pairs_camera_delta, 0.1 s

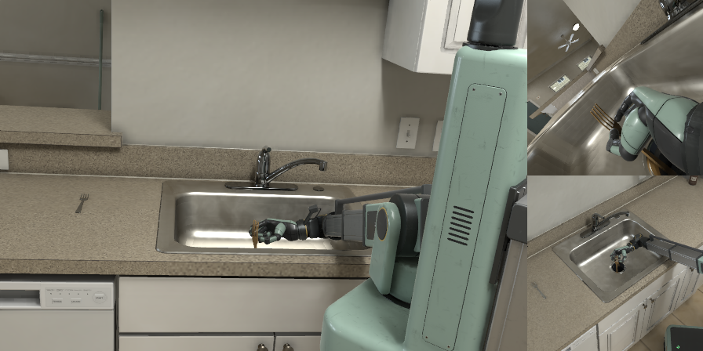R -27 191 1804, -74 40 -54, -66 -28 70, 7, tips 17 31 107, 18 63 110, 6 45 63, -10 43 56. Camera 1600, 8 -95 -31

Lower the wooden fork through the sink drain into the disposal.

position x=+0 y=+3 z=+1 grip=-7 thumb thumb_x=+2 thumb_y=+23 thumb_z=-17 index index_x=+6 index_y=-26 index_z=-20 middle middle_x=+0 middle_y=+0 middle_z=+0 ring ring_x=+0 ring_y=+0 ring_z=+0
